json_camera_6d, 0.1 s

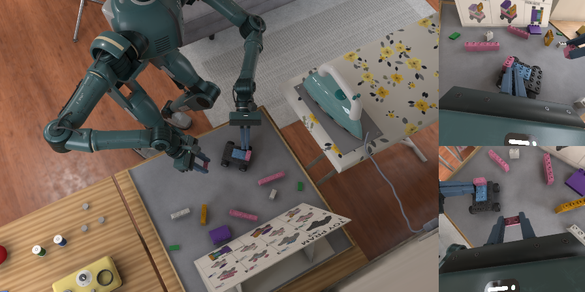R -48 65 1407, 62 43 66, -15 89 -44, 31. L 91 0 1478, 0 100 2, -100 0 -1, 3. Base. Camera 1391, 1 -44 -90
{"right": {"position": [-0.048, 0.065, 1.407], "rotation": [0.770, -0.176, -0.614, -0.146, 0.887, -0.437], "gripper": 0.031}, "left": {"position": [0.091, 0.000, 1.478], "rotation": [0.007, 0.021, -1.000, -1.000, -0.001, -0.007], "gripper": 0.003}, "base": [0.000, 0.000, 0.000]}

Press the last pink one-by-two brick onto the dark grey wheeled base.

{"right": {"position": [-0.011, 0.032, 1.424], "rotation": [0.762, -0.134, -0.634, -0.203, 0.880, -0.430], "gripper": 0.000}, "left": {"position": [0.092, 0.002, 1.481], "rotation": [0.009, 0.031, -0.999, -1.000, 0.000, -0.009], "gripper": 0.007}, "base": [0.000, 0.000, 0.000]}
